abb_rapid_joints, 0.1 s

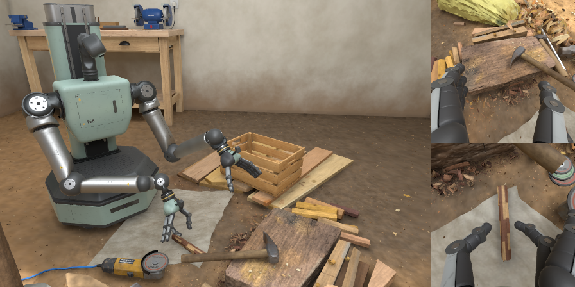R joints 32 -1 -70 76 3 -70 148, 560 146 93, 57 11 -81, 18 -98 0, 41, tips 0 -30 145, 23 103 129, 0 28 146, -23 100 132. L joints 20 10 21 104 -48 -72 116, 678 387 306, 75 9 -65, 0 -99 -15, 126, tips 0 76 145, 23 -74 146, 0 -74 146, -23 -74 146. Torso joints 86. Camera 1431 -366 922, -72 57 -39, 62 78 0
T_ROB_R: MoveAbsJ [32.1,-1.1,-69.8,75.9,3.5,-69.9,147.8], vmax, fine, tool0;
T_ROB_R: g_MoveTo 40.8;
T_ROB_R: Set_thumb [0.0,-30.4,144.7];
T_ROB_R: Set_index [23.0,102.6,128.9];
T_ROB_R: Set_middle [0.0,28.2,146.4];
T_ROB_R: Set_ring [-23.0,99.9,131.6];
T_ROB_L: MoveAbsJ [19.9,10.1,21.4,104.0,-48.1,-71.6,116.0], vmax, fine, tool0;
T_ROB_L: g_MoveTo 126.1;
T_ROB_L: Set_thumb [0.0,75.6,144.9];
T_ROB_L: Set_index [23.0,-74.0,146.2];
T_ROB_L: Set_middle [0.0,-73.7,146.5];
T_ROB_L: Set_ring [-23.0,-74.0,146.2];
Set_torso [86.0];

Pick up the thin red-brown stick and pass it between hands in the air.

T_ROB_R: MoveAbsJ [31.4,-1.6,-72.2,71.2,5.5,-65.6,148.7], vmax, fine, tool0;
T_ROB_R: g_MoveTo 34.0;
T_ROB_R: Set_thumb [0.0,-29.4,144.7];
T_ROB_R: Set_index [23.0,102.6,129.9];
T_ROB_R: Set_middle [0.0,27.2,146.4];
T_ROB_R: Set_ring [-23.0,102.1,129.5];
T_ROB_L: MoveAbsJ [19.9,10.1,21.5,104.0,-48.2,-71.7,116.0], vmax, fine, tool0;
T_ROB_L: Set_thumb [0.0,75.8,145.5];
T_ROB_L: Set_index [23.0,-73.6,146.4];
T_ROB_L: Set_middle [0.0,-73.4,146.7];
T_ROB_L: Set_ring [-23.0,-73.6,146.4];
